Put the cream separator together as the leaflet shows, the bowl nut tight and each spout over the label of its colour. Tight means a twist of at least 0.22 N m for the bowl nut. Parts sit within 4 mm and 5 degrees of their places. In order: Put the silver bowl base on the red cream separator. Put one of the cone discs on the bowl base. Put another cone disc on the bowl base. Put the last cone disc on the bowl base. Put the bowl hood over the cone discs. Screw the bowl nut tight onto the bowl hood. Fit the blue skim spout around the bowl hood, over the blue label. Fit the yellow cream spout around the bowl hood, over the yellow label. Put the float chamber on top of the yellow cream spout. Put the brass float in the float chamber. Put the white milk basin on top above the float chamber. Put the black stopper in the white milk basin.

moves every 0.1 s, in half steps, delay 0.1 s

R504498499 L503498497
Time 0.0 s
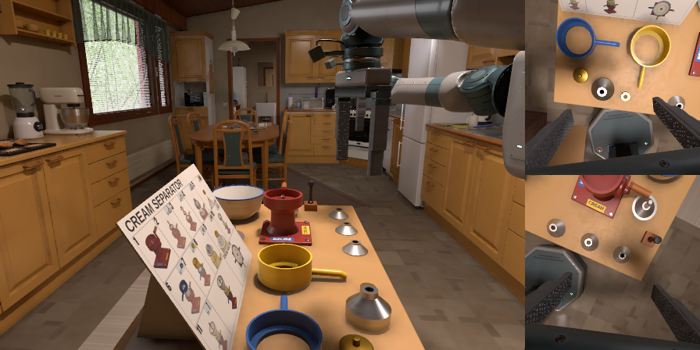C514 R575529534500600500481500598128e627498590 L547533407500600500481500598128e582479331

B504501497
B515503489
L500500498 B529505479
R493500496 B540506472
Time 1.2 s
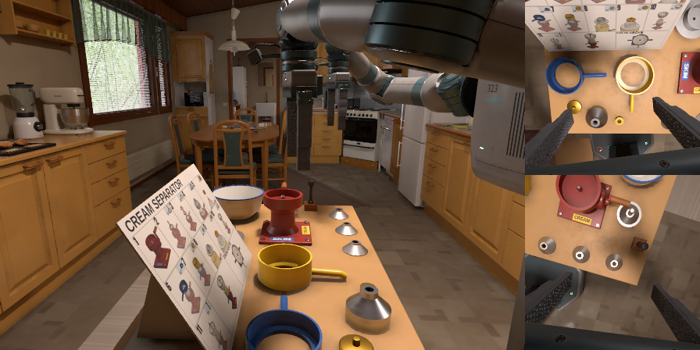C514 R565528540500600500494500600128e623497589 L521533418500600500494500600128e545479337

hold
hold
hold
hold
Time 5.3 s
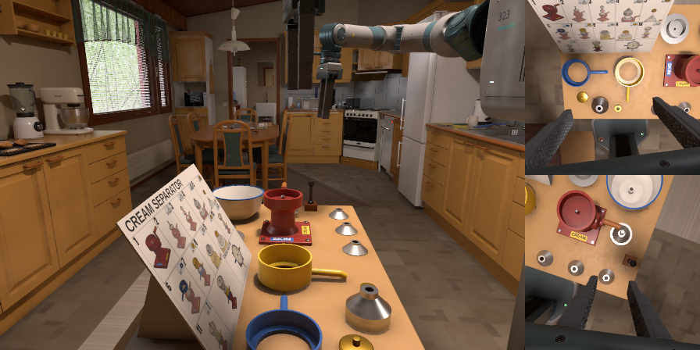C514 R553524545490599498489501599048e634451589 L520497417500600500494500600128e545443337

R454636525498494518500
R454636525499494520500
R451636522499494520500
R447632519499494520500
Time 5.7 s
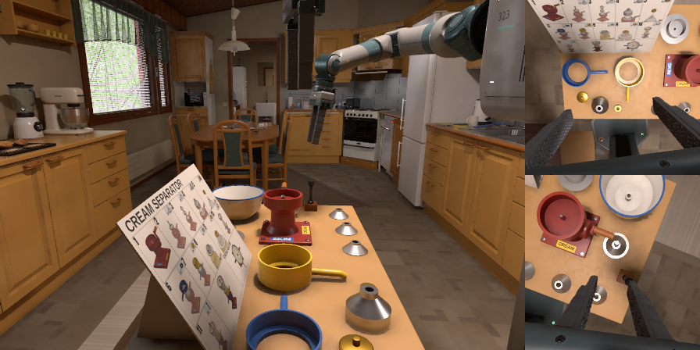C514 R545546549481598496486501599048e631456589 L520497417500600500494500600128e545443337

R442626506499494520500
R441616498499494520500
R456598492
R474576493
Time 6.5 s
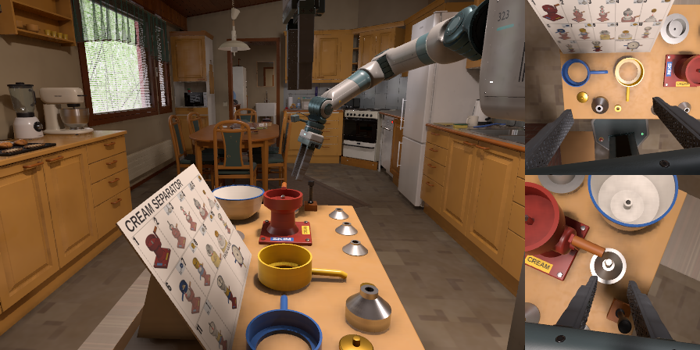C514 R533576551469595494481500598048e623474588 L520497417500600500494500600128e545443337

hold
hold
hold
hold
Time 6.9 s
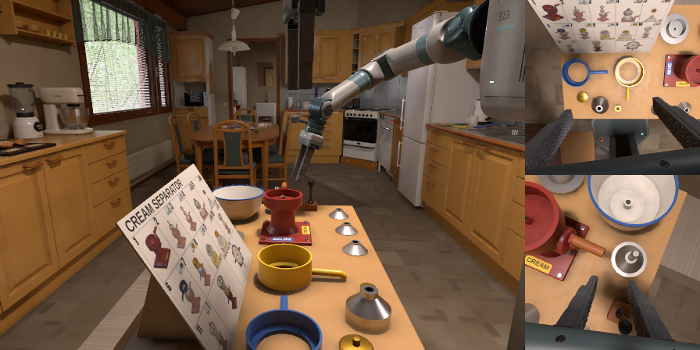C514 R533577551468595494481500598048e623474588 L520497417500600500494500600128e545443337

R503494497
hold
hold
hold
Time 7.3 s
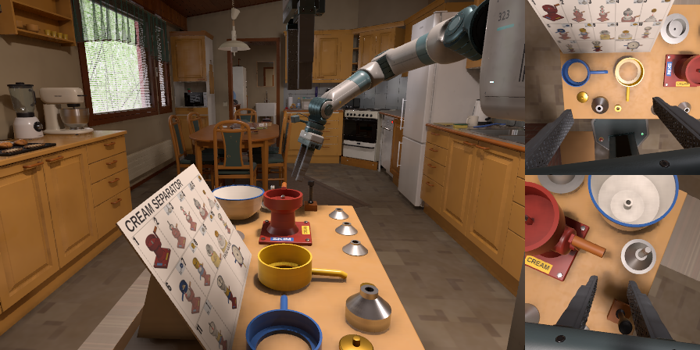C514 R533577551468595494481500598048e623474588 L520497417500600500494500600128e545443337

hold
R498480501499500498500
R490468508500504496500
R467466526500510485500
R446474543501518476500
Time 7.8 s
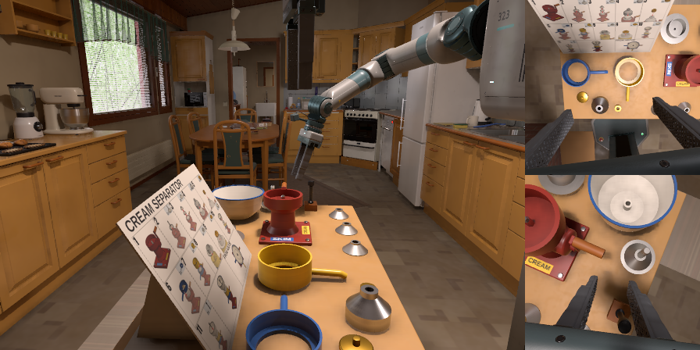C514 R532574552470595494482500598048e622474588 L520497417500600500494500600128e545443337

R431486553500524468500
R424494558501528465500
R424504558503528464500 L502498499
R429514554504526466500
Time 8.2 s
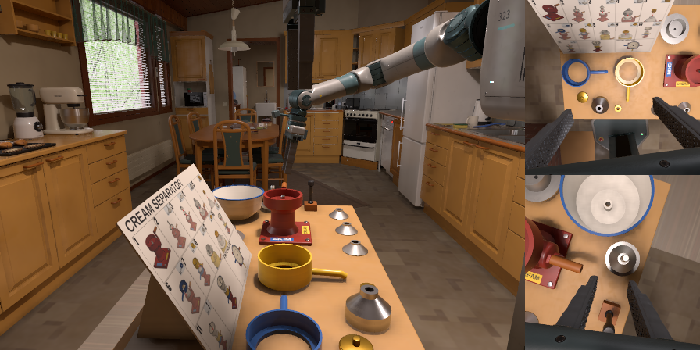C514 R522572559483598497493502600048e613484584 L520497417500600500494500600128e545443337

R448526538505520474500
R470534523504512483500
R489528511
R498516505
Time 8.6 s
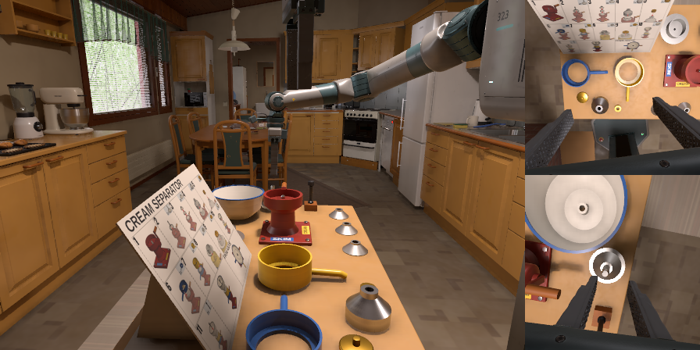C514 R512576567499600499506501600048e598494576 L520497418500600500494500600128e545443337

hold
hold
hold
R500510494
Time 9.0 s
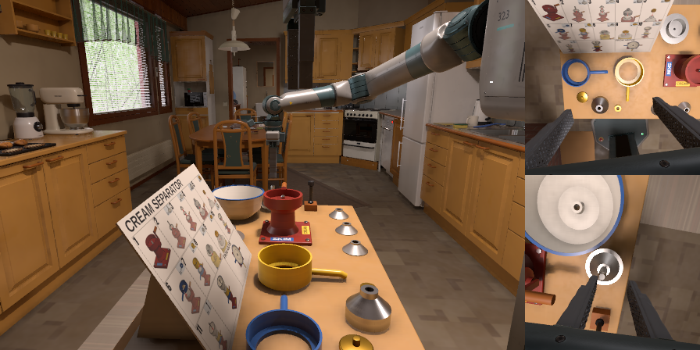C514 R512578567500600500506500600048e596496575 L520497418500600500494500600128e545443337

R500524489
R500544483
R500558478
R501566476
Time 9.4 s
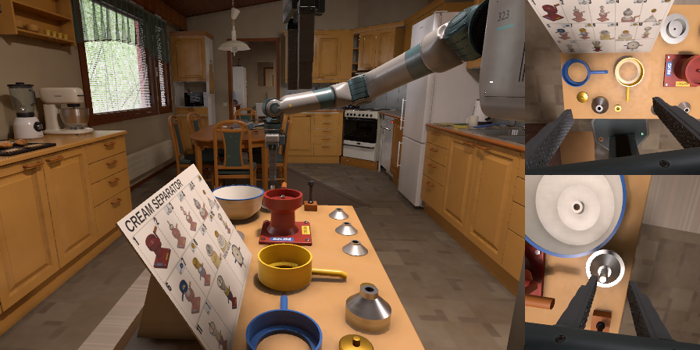C514 R512581566500600500506500600048e595497574 L520497417500600500494500600128e545443337

R500564478
R502552482
R500538489
R502524495
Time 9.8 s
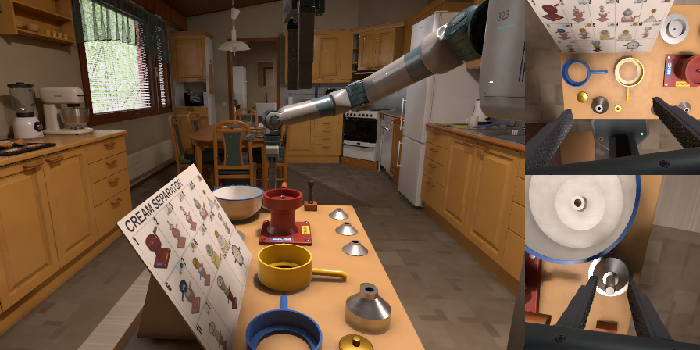C514 R511593563500600500506500600048e594503571 L520497418500600500494500600128e545443337

hold
hold
hold
R501496497500502500460
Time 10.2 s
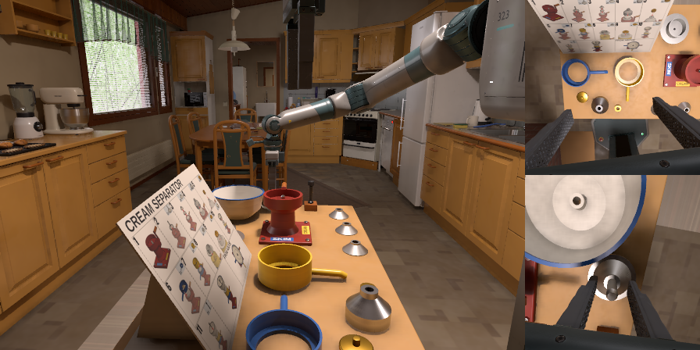C514 R511595562500600500506500600048e594504570 L520497418500600500494500600128e545443337

R501496497500502500460
R501496497500500500460
R502496499500500500482
hold
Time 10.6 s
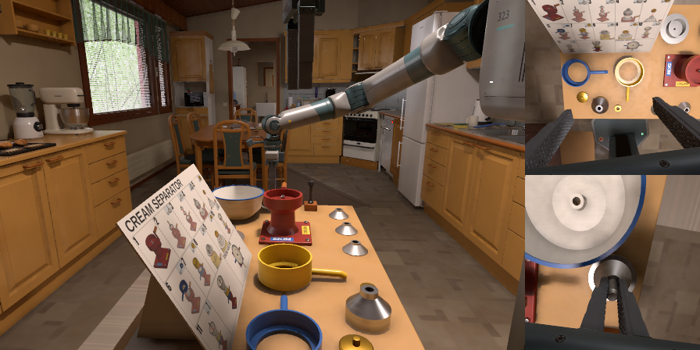C514 R511595562500600500507500600015e593504570 L520497418500600500494500600128e545443337

hold
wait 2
R503478503
R504460511
R504438526
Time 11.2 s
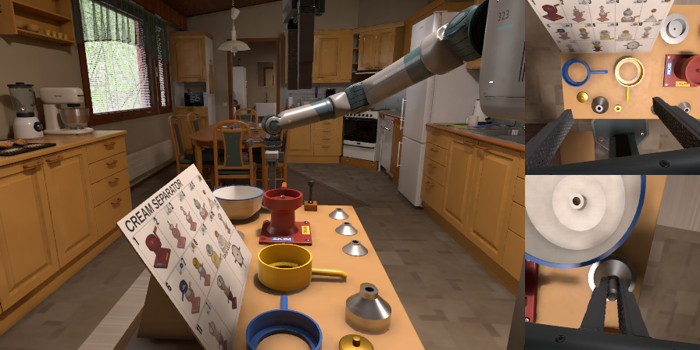C514 R511595563500600500507500600015e593504570 L520497418500600500494500600128e545443337

R505422541
R506410547
R504398543
R506384521
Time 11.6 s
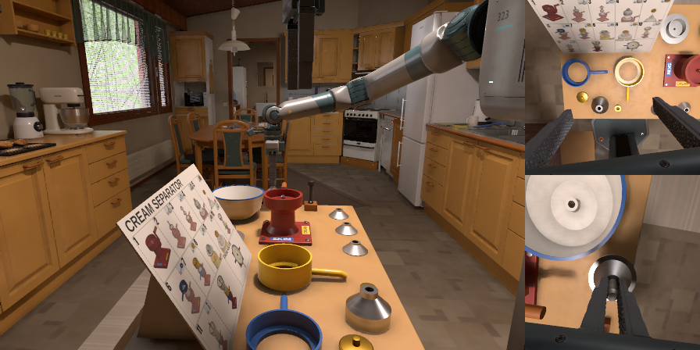C514 R512585568500600500507500600015e595498574 L520497418500600500494500600128e545443337

R505372491
R508372456
R509384425
R513408398
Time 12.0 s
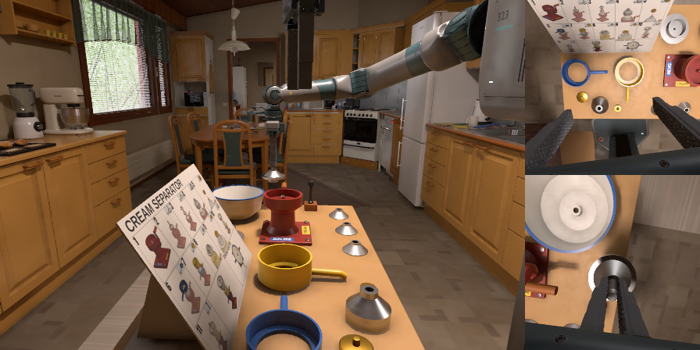C514 R512564568500600500507500600015e597489578 L520497418500600500494500600128e545443337

R513432376500500500500
R514458363
R516476356
R517490353
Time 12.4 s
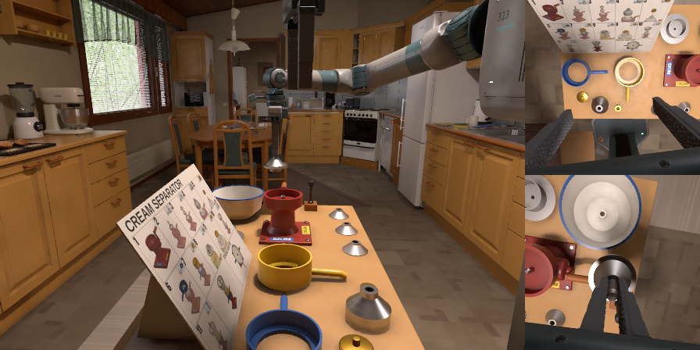C514 R514554552500600501507499600015e596488577 L520497417500600500494500600128e545443337

R515494354
R514496352
R514496352
R517506358
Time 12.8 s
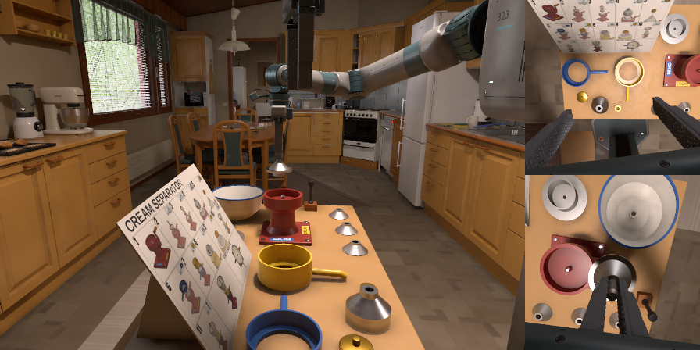C514 R516553529500600501507499600015e589493572 L520497418500600500494500600128e545443337

R516516371
R512530407
R508536445
R506530476
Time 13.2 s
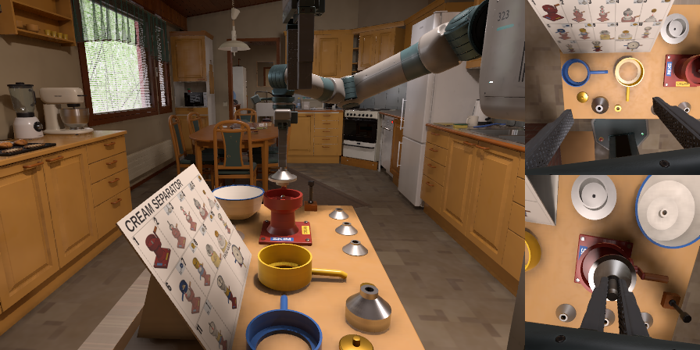C514 R518556508500600501507499600015e581499564 L520497417500600500494500600128e545443337

R503516492
hold
hold
hold
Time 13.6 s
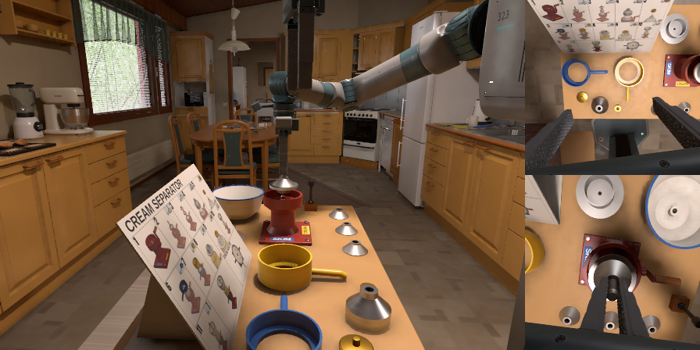C514 R518560506500600500507500600015e581502563 L520497418500600500494500600128e545443337

hold
R501498497
R499502496
R499504496
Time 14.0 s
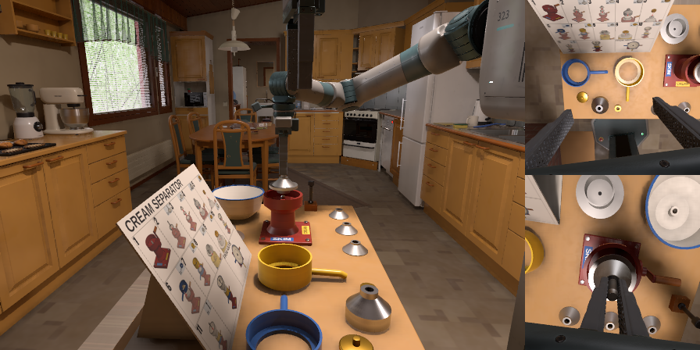C514 R518561506500600500507500600015e580502563 L520497418500600500494500600128e545443337

R499506498
R501508497
R502508499
R504508499
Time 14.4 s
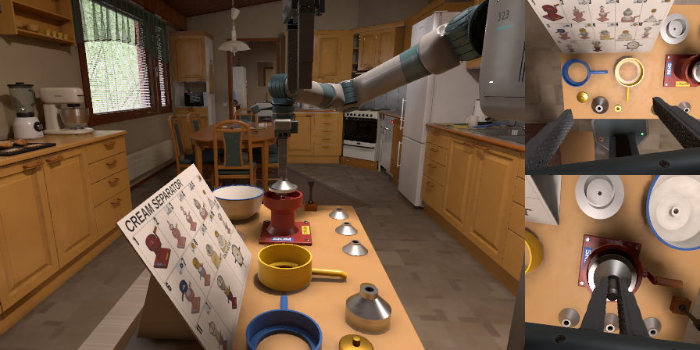C514 R518562506500600500507500600015e580502563 L520497418500600500494500600128e545443337

R504508499
R504508499
R503508497
R501508497
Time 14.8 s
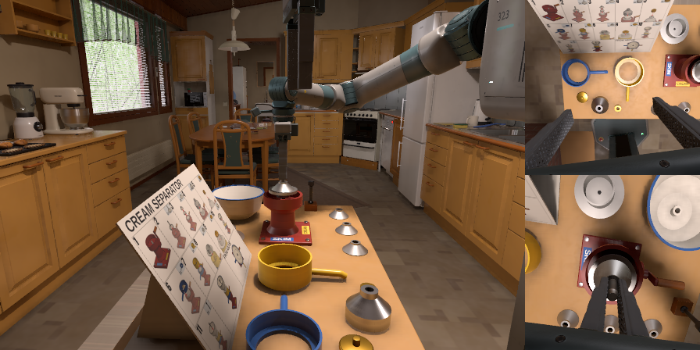C514 R518564506500600500507500600015e581503563 L520497418500600500494500600128e545443337

R501512497
R502496499
hold
hold
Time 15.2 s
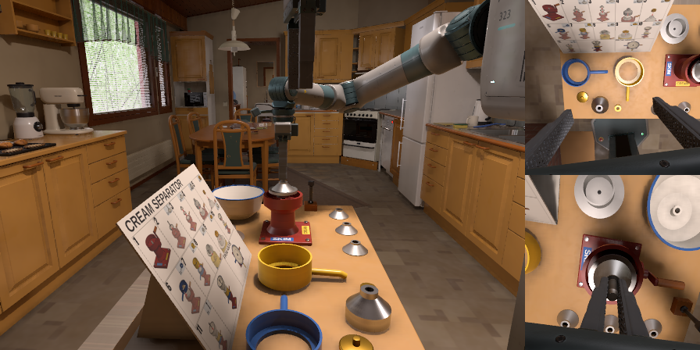C514 R518564506500600500507500600015e581503562 L520497417500600500494500600128e545443337

hold
hold
hold
R503496497501502502500
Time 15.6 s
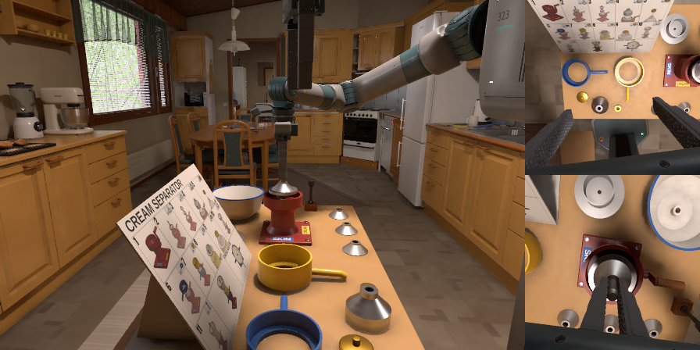C514 R518564506500600500507500600015e581503563 L520497418500600500494500600128e545443337

R501500497500512500500
R501502497500522500500
R501506497500530500500
R501506497500534500500
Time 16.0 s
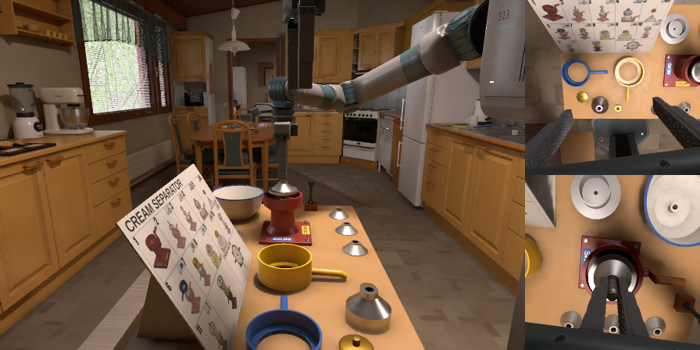C514 R518564506500600500516500599015e581504562 L520497417500600500494500600128e545443337

R501506497500536500500
R501506497500536500500
R503506497501536502500
R503506497501534502500
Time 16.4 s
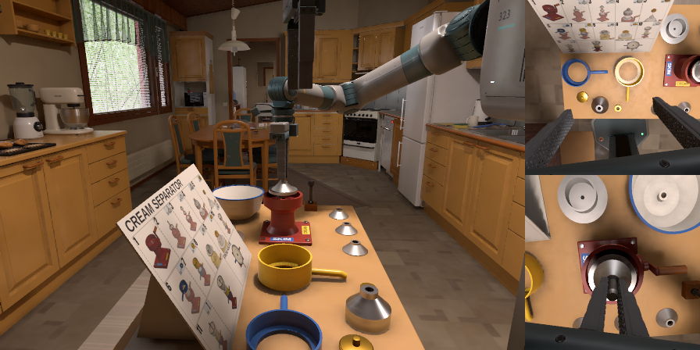C514 R518564506501600500533499595015e581504562 L520497417500600500494500600128e545443337

R504506499499528503500
R502506499498522501500
R502506499498516501500
R501506497500514500500
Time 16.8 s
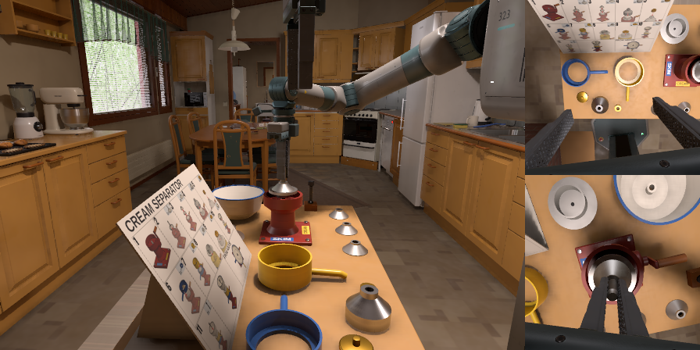C514 R518564506500600500548500588015e581505562 L520497417500600500494500600128e545443337

R501506497500512500500
R501506497500514500500
R501506497500520500500
R501506497500528500500
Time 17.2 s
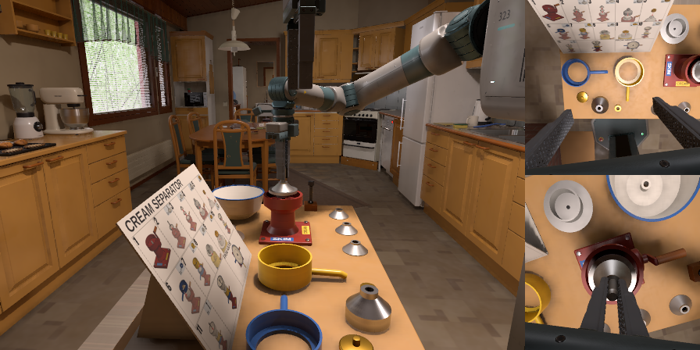C514 R518564506500600500554500584015e581505562 L520497417500600500494500600128e545443337

R503506497501532502500
R503504497501534502500
R504498499499536503500
R502496499498536501500
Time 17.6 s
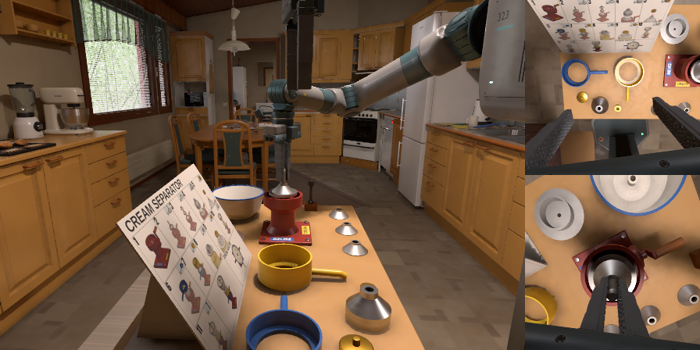C514 R518566506500600501567499574015e581507561 L520497418500600500494500600128e545443337

R501502497500536500500
R502506499500536500500
R502510499500536500500
R501512497500536500500
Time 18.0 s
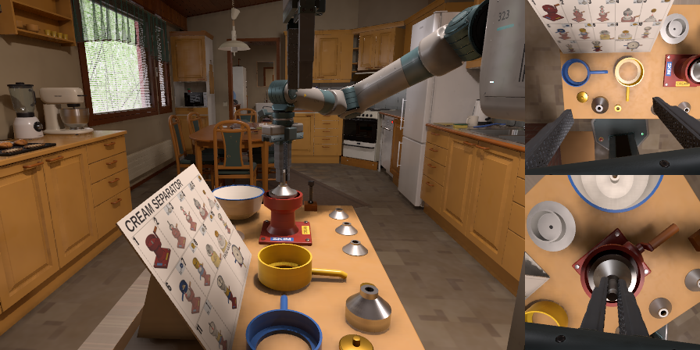C514 R518567506500600500581500559015e582508561 L520497417500600500494500600128e545443337

R503512497501536502500
R502496499500500500500
hold
hold
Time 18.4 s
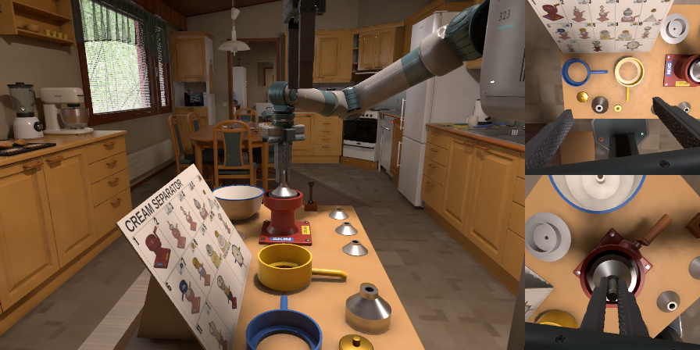C514 R518567506500600500587500550015e582509560 L520497417500600500494500600128e545443337

hold
hold
R503496497501500502519
R503498497
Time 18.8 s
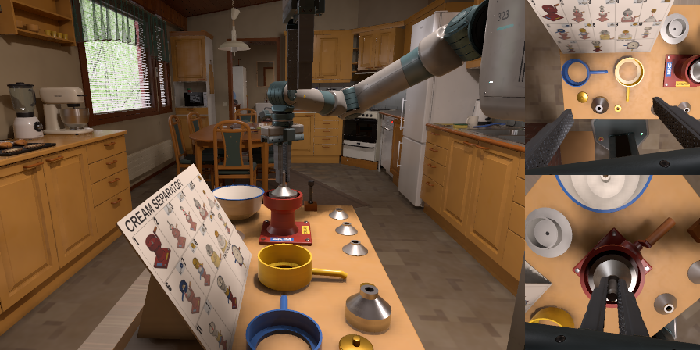C514 R518567506500600500585500553030e582508561 L520497418500600500494500600128e545443337

R503498497500500500500
R502488499
R502468499
R502440499
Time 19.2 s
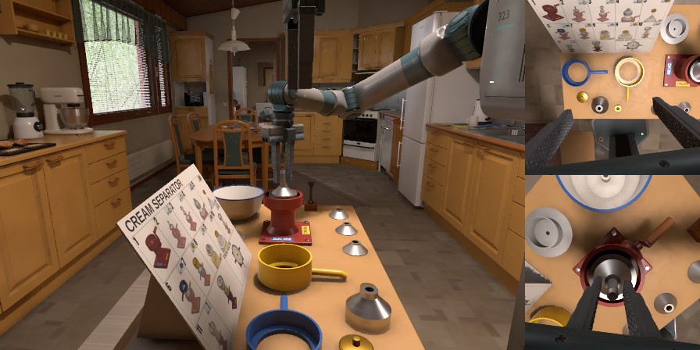C514 R518566506500600500585500553034e582508561 L520497418500600500494500600128e545443337

R503418497e480456508
R519418488500492500500e481450512
R541438473500480500500
R565472459500468500500
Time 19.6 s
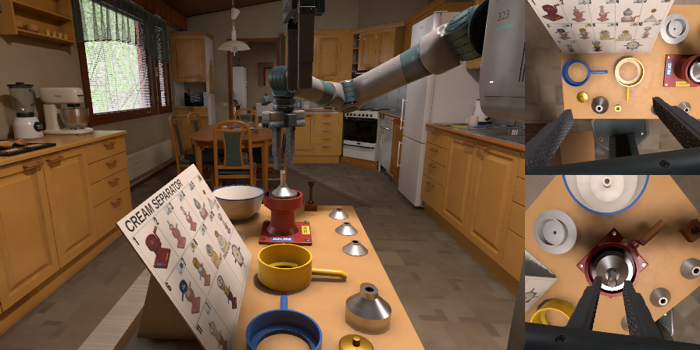C514 R519555505500600500584500555034e580503562 L520497418500600500494500600128e545443337

R581506449500458500500
R589528443500454500500
R592540440500452500522
R594542439500450500500
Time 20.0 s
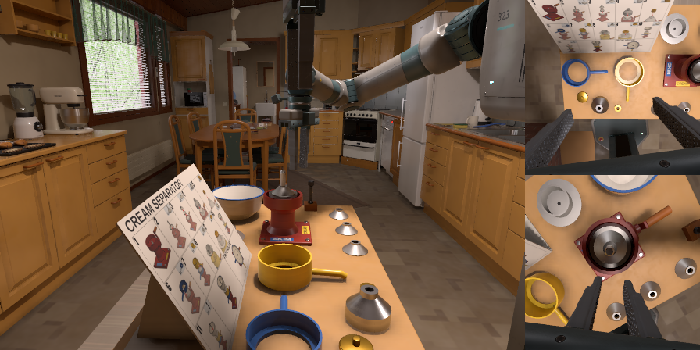C514 R531556498499600500569500572034e582502564 L520497418500600500494500600128e545443337

R593544437499450498500
R593544437499450498500
R594544439499452498500
R594546439500452500500
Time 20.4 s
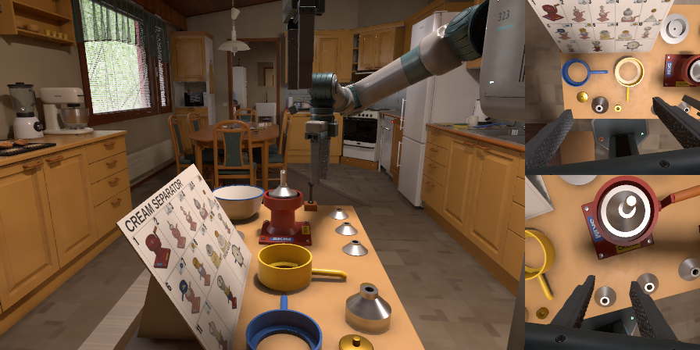C514 R546563488500600500547500588056e584506563 L520497417500600500494500600128e545443337

R594550439500452500500
R590560440500452500500
R583572448500456500500
R568584456500464500500
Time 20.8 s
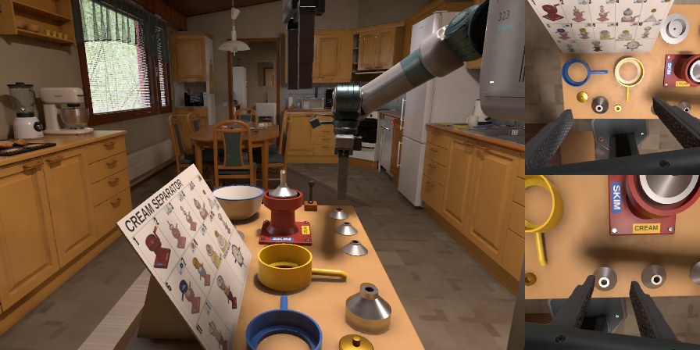C514 R560572479499600500522500598056e584513559 L520497418500600500494500600128e545443337

R551594467500474500500
R534590478500484500500
R521578487500490500500
R510554494
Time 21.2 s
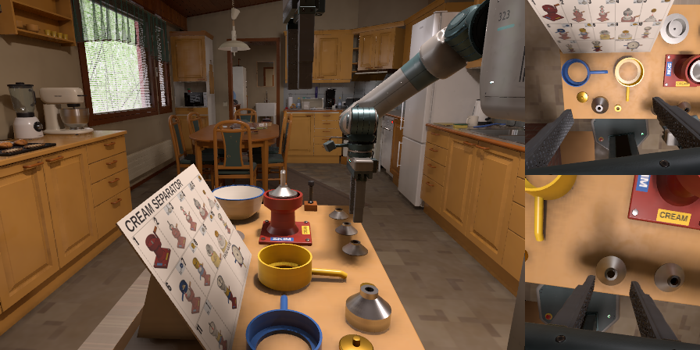C514 R568587474499600500508500600056e588522556 L520497418500600500494500600128e545443337

hold
hold
hold
hold
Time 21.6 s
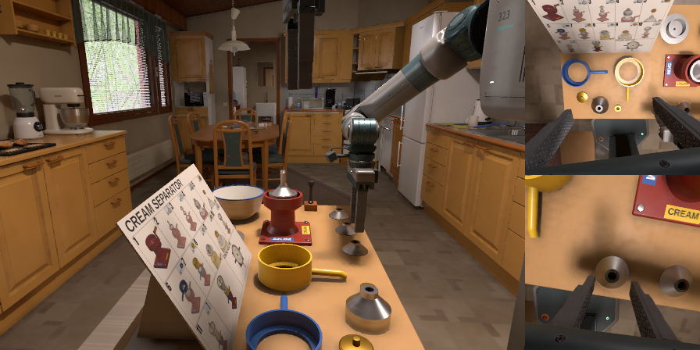C514 R568592473499600500506500600056e590524555 L520497418500600500494500600128e545443337

R502502499
R502514499
R501528497500502500500
R501544497
R501554497
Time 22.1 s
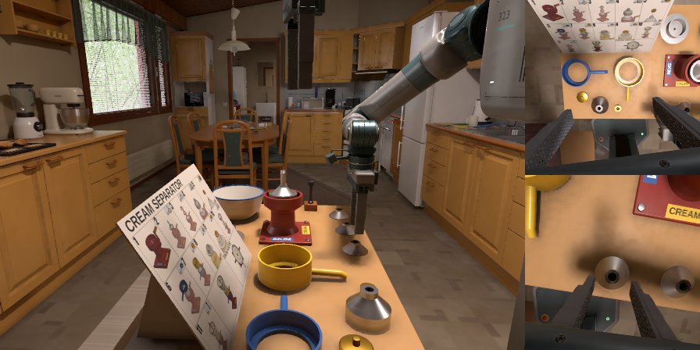C514 R568594473500600500507500600056e590525555 L520497418500600500494500600128e545443337

R501552497
R502544499
R502528499
hold
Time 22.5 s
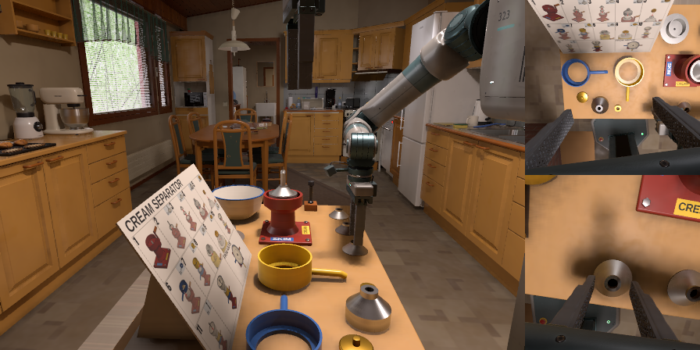C514 R568603473500600500507500600056e593528554 L520497418500600500494500600128e545443337

hold
hold
hold
R502498499500500500460
R502498499500500500460
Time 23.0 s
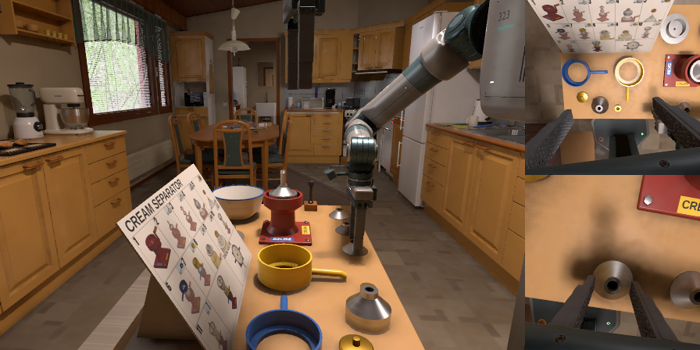C514 R568604473500600500507500600056e593528554 L520497418500600500494500600128e545443337

R502498499500500500460
R502498499500500500472
hold
hold
hold
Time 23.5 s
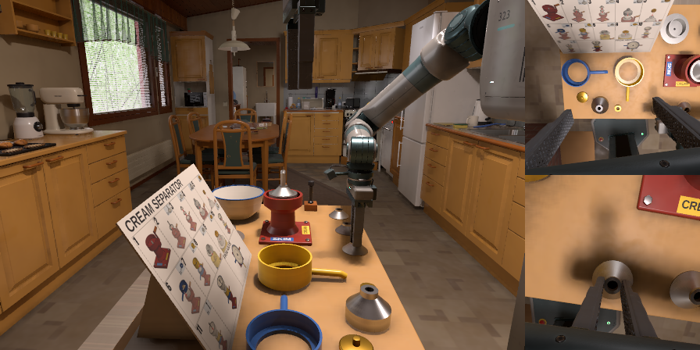C514 R568604473500600500507500600027e593528554 L520497418500600500494500600128e545443337

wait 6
R501500497
hold
R501502497
hold
hold
R502482499
R502458499
R498420501
R494390502
R485372510500498500500
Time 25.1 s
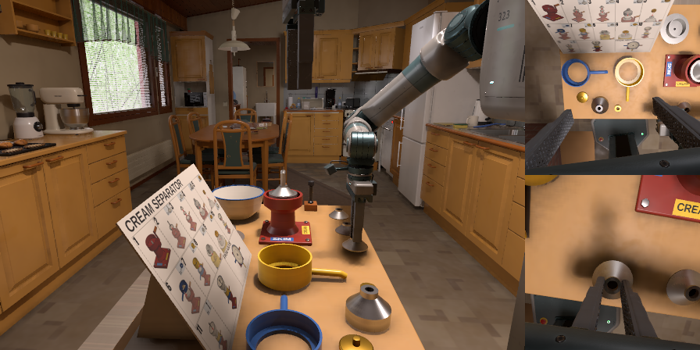C514 R568597473499600500507500600027e590524555 L520497418500600500494500600128e545443337

R472366517
R457368528501496497500
R446374537501496497500
R432382544502494499500
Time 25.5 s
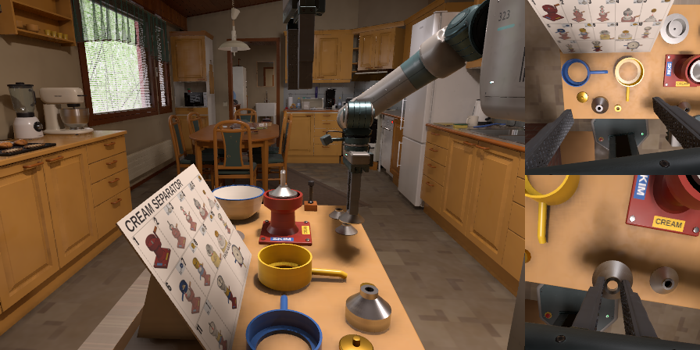C514 R563576476500600500506500600027e584514559 L520497418500600500494500600128e545443337

R421390551500494500500
R413400556500494500500
R408408560500494500500
R404412562500494500500
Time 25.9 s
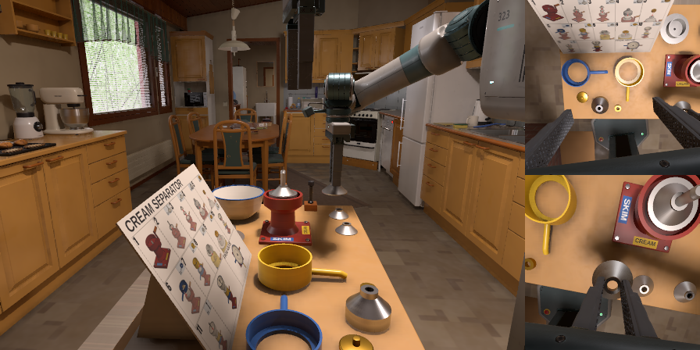C514 R552561484500600500503500600027e581504562 L520497418500600500494500600128e545443337

R403414564501492502500
R401414565501492502500
R403420564501492502500
R400446563501494502500e482450503
